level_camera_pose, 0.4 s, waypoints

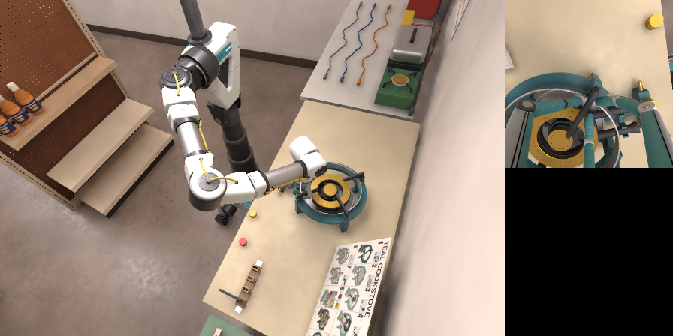R 62 1077 595, 1 100 0, -31 0 95, 24, tips 0 -19 199, 16 10 199, -14 9 199. Base. Camera 1222, -12 82 56, 99 14 0
R516769399501600500469500595024t500500500i500500500m500500500 B500500500

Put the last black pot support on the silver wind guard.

R515766399501600500469500595024i500499500m498501501
